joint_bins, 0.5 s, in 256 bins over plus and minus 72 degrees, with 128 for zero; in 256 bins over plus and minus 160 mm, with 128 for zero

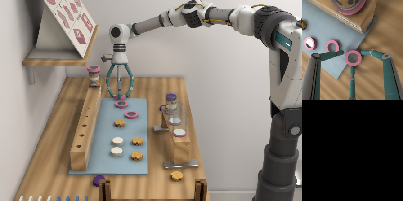R joints 84 63 -115 41 -50 74 -116, 552 -574 23, 4 30 -95, -10 -95 -30, 65, tips 0 -39 199, 33 19 199, -33 19 199. Torso joints 413. Base. Camera 685 1235 868, -14 -89 -43, -99 15 1

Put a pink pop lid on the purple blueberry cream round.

128 128 128 127 128 128 128 83 128 132 128 124 126 128 130 127 128 128 128 128 128
